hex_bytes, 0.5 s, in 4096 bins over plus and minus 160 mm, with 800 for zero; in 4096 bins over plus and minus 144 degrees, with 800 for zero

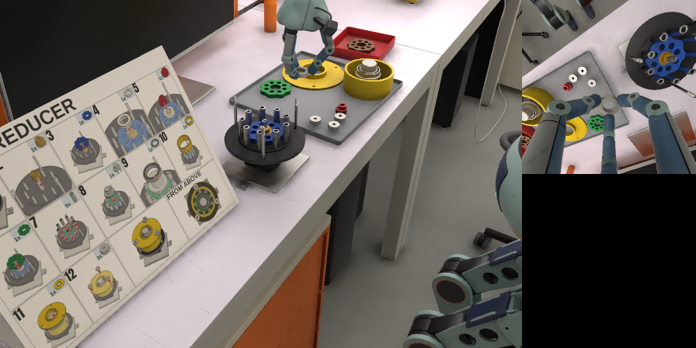R 76 501 978, 0 100 1, -100 0 5, 28, tips 0 -21 146, 19 11 146, -19 11 146. Base. Camera 657, 0 61 79, 100 0 0

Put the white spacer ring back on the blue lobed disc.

CA6AA0790800800800E9080080080080080080080A7EF7FA800800800
